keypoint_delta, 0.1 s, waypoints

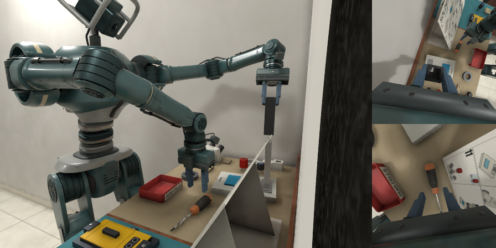R 31 324 667, 4 100 7, 79 1 -62, 45. L 301 72 798, -17 91 -39, -93 -1 38, 34. Base. Camera 418, 0 18 98, 100 2 0

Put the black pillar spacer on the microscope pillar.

R499500500501500501501499501 L499508498532501490470500515 B500501500
